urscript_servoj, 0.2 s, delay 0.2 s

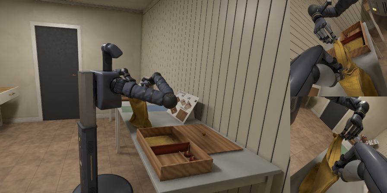R joints 69 60 -52 135 113 -59 -18, 331 -72 332, 0 31 -95, 0 95 31, 0, tips 12 43 124, 21 46 124, 1 51 127, -12 47 122, -28 49 109. L joints 87 76 -72 133 131 -55 -39, 331 133 332, 0 -31 -95, 0 95 -31, 0, tips 14 -38 125, 21 -50 126, 3 -47 125, -12 -47 122, -28 -49 109. Torso joints 721. Base. Camera -449 -1250 605, 55 81 -21, 83 -56 4
servoj([1.2074, 1.0402, -0.9010, 2.3555, 1.9714, -1.0232, -0.3195]) # right
rq_move(255) # right
set_thumb([0.012, 0.043, 0.124]) # right
set_index([0.021, 0.046, 0.124]) # right
set_middle([0.001, 0.051, 0.127]) # right
set_ring([-0.012, 0.047, 0.122]) # right
set_little([-0.028, 0.049, 0.109]) # right
servoj([1.5156, 1.3219, -1.2599, 2.3266, 2.2895, -0.9624, -0.6777]) # left
rq_move(255) # left
set_thumb([0.014, -0.038, 0.125]) # left
set_index([0.021, -0.050, 0.126]) # left
set_middle([0.003, -0.047, 0.125]) # left
set_ring([-0.012, -0.047, 0.122]) # left
set_little([-0.028, -0.049, 0.109]) # left
set_torso([0.721])
set_base([0.000, 0.000, 0.0000])

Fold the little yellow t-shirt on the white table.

servoj([1.2123, 1.0491, -0.8947, 2.3778, 1.9714, -1.0176, -0.3043]) # right
set_thumb([0.020, 0.077, 0.104]) # right
set_index([0.019, 0.027, 0.114]) # right
set_middle([0.005, 0.037, 0.119]) # right
set_ring([-0.012, 0.046, 0.122]) # right
servoj([1.5207, 1.3367, -1.2542, 2.3486, 2.2919, -0.9577, -0.6707]) # left
set_thumb([0.021, -0.077, 0.104]) # left
set_index([0.019, -0.027, 0.114]) # left
set_middle([0.005, -0.037, 0.120]) # left
set_little([-0.028, -0.050, 0.109]) # left
set_base([-0.023, 0.000, 0.0000])
